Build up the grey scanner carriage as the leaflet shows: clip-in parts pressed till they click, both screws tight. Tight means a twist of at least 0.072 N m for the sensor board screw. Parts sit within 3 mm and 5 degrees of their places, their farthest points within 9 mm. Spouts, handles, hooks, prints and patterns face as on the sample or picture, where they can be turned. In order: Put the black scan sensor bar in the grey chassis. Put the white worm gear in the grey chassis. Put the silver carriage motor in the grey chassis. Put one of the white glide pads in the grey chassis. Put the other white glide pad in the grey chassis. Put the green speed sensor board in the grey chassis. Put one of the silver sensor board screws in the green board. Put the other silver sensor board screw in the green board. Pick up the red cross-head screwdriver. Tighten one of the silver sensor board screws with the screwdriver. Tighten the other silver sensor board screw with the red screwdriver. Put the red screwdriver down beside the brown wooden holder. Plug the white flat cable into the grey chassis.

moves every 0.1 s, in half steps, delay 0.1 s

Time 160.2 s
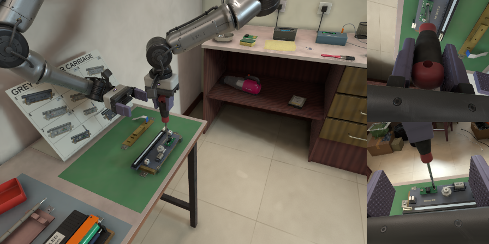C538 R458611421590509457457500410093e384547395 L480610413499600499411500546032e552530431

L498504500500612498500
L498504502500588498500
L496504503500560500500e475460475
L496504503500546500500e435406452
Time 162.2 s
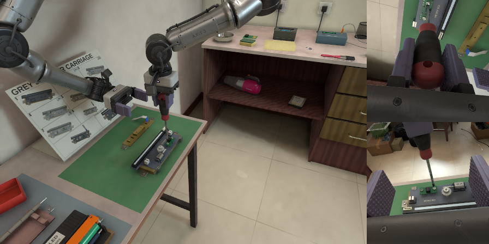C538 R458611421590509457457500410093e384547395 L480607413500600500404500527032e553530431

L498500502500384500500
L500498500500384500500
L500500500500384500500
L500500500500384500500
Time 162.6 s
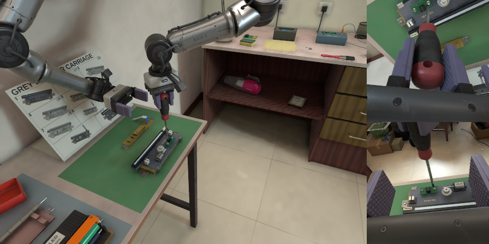C538 R458611421590509457457500410093e384547395 L480607413500600500416500445032e555539438

L498500502500386500500
L498500502498386500500
L498500500498384500500
L498500500500384502500
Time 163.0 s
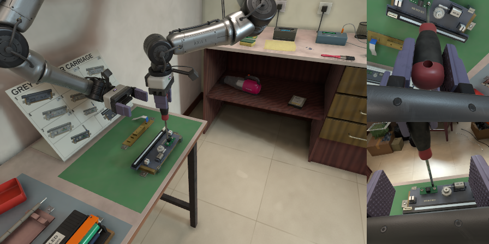C538 R458611421590509457457500410093e384547395 L480607413500600499485500401032e554549446

L500500500500386502500
L500500500500384500500e477540541
L498498500500384500500
L498498498500386500500
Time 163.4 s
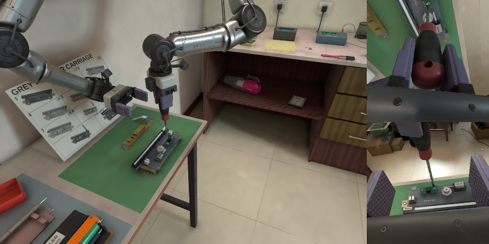C538 R458611422590509457457500410093e384547395 L480607414500600500564500423032e549559456

L498500500500384500500
L498500500500384500500
L500500500500386500500
L500500498500386500500e452526547
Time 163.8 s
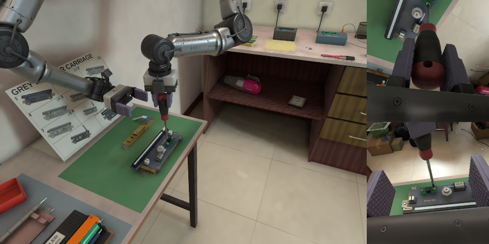C538 R458611421590509457457500410093e384547395 L479607413500600500600500497032e541567466

L500500498500384500500
L498498498498384500500
L500500500498384500500e445516541
L500498500500386500500e463508525
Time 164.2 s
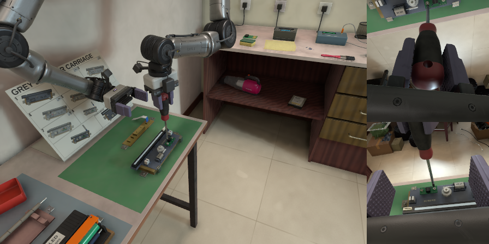C538 R458611421590509457457500410093e384547395 L480607413500600500568500573032e530572477

L502498500500386500500e483502510
L500498498500402500500e498500502
L500500500500422500500e502500500
L500504500500454500500
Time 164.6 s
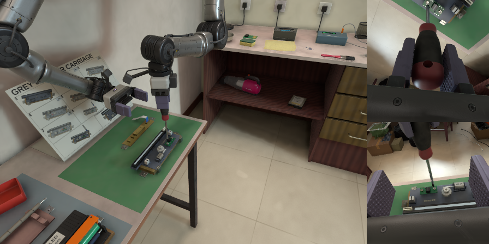C538 R458611421590509457457500410093e384547395 L480607413500600500496500600032e525573480

L500510500
L498512500
L500512500500502500500
L500506500500524500500e521496489
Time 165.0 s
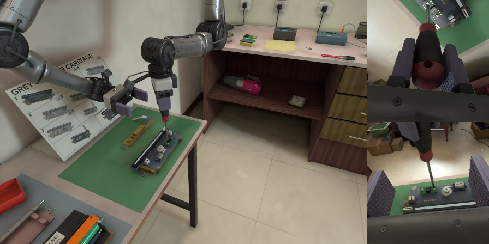C538 R458611421590509457457500410093e384547395 L480609413500600500476500597032e524573481

L500502500500554500500
L500502500500584500500
L500502500500604500500e555484459
L500502502500614500500
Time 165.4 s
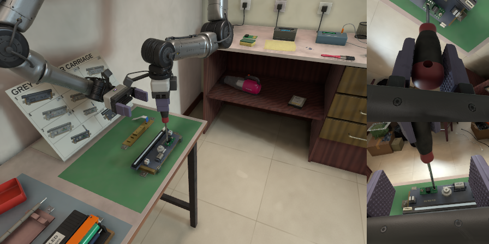C538 R458611421590509457457500410093e384547395 L480610413500600500511500599032e530572477

L500502502500616500500
L498504502500616498500e550470451
L498504502500616498500
L500504502500616500500
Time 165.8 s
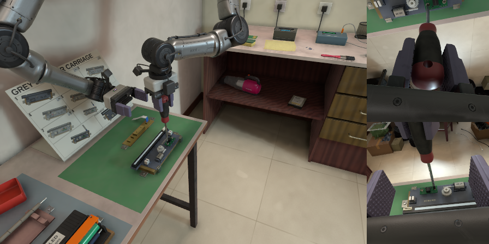C538 R458611421590509457457500410093e384547395 L479610413500600500581500559032e541567466

L500504502500614500500
L500504502500616500500e534458449
L500504502500618500500
L500504502500616500500
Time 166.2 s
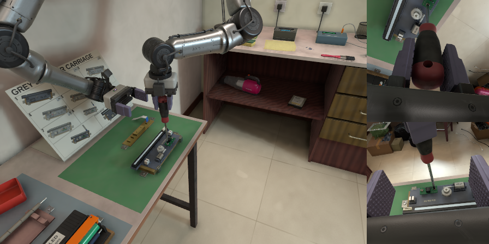C538 R458611421590509457457500410093e384547395 L480610413500600500598500478032e549559456

L498504502500616498500
L498504502500616498500
L500504502500614500500e510452456
L500504502500616500500
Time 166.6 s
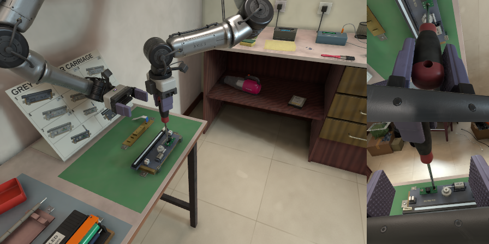C538 R458611421590509457457500410093e384547395 L480610413500600500549499413032e553550446

L500504500500616498500
L498504502500616498500
L500504502500616498500
L500504502500616500500
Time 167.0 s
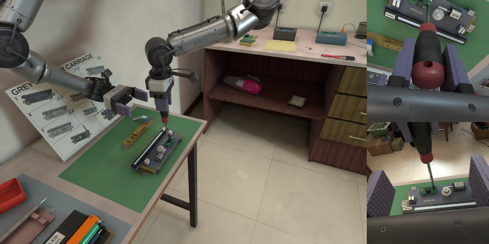C538 R458611421590509457457500410093e384547395 L480610413500600499467499406032e554540438

L500504500500616498500e489452465
L498504500500616498500e486462472
L498504500500616498500e490480485
L498504502500616498500e496502499
